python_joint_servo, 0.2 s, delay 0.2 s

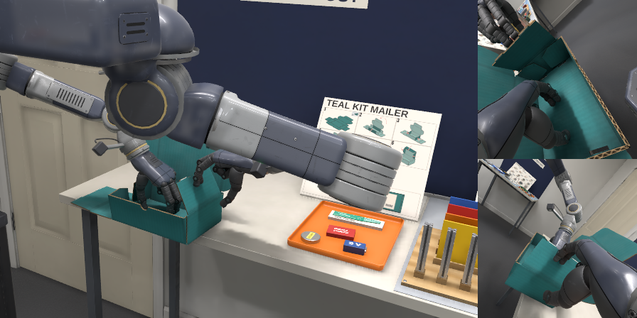R joints 67 73 -106 92 140 -55 -89, 414 -124 910, 2 46 -89, 5 89 46, 58, tips 15 10 125, 23 83 126, 7 85 125, -9 41 66, -21 39 60. L joints 37 77 -113 91 101 -36 -44, 432 37 817, 4 1 -100, -5 100 1, 55, tips 14 -14 124, 24 -84 124, 7 -83 125, -9 -41 64, -21 -40 58. Torso joints 572. Base. Camera -469 -616 1344, 85 41 -33, 45 -89 5
right.servo_j([1.166, 1.272, -1.844, 1.610, 2.448, -0.951, -1.561])
right.gripper.move(0.058)
right.move_thumb(0.015, 0.010, 0.125)
right.move_index(0.023, 0.083, 0.126)
right.move_middle(0.007, 0.085, 0.125)
right.move_ring(-0.009, 0.041, 0.066)
right.move_little(-0.021, 0.039, 0.060)
left.servo_j([0.638, 1.352, -1.972, 1.580, 1.760, -0.631, -0.775])
left.gripper.move(0.055)
left.move_thumb(0.014, -0.014, 0.124)
left.move_index(0.024, -0.084, 0.124)
left.move_middle(0.007, -0.083, 0.125)
left.move_ring(-0.009, -0.041, 0.064)
left.move_little(-0.021, -0.040, 0.058)
torso.move(0.572)
base.move(0.000, 0.000, 0.000)

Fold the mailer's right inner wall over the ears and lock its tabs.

right.servo_j([1.101, 1.179, -1.886, 1.567, 2.413, -0.875, -1.604])
right.gripper.move(0.049)
right.move_thumb(0.015, 0.018, 0.124)
right.move_index(0.023, 0.078, 0.125)
right.move_middle(0.006, 0.081, 0.125)
right.move_ring(-0.010, 0.041, 0.064)
right.move_little(-0.021, 0.039, 0.058)
left.servo_j([0.628, 1.343, -1.995, 1.563, 1.742, -0.628, -0.771])
left.gripper.move(0.057)
left.move_thumb(0.015, -0.011, 0.124)
left.move_index(0.024, -0.083, 0.125)
left.move_middle(0.006, -0.083, 0.125)
left.move_ring(-0.010, -0.041, 0.064)
left.move_little(-0.021, -0.039, 0.057)
